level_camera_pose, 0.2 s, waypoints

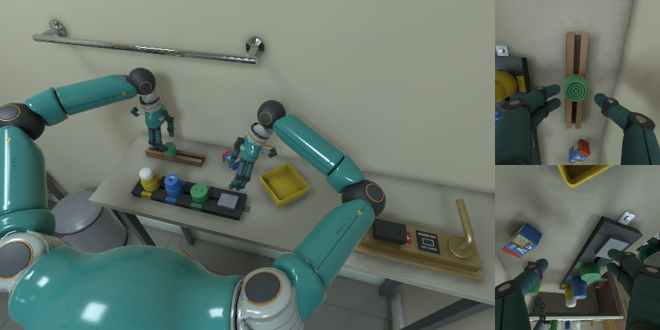R -64 627 525, -47 88 -6, 13 0 -99, 89, tips 0 -54 146, 12 53 146, -12 53 147. L -302 620 671, 2 100 5, 27 -6 96, 50, tips 0 34 145, 12 -34 147, -12 -33 147. Base. Camera 705, -3 75 66, 100 4 0
R484657381453588494513500401089t500500500i500500500m500500500 L424655418502600505527494596050t500500500i500500500m500500500 B500500500

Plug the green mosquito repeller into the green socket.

R484657381453588494513500401090i500500501 L425656418502600505527494596050
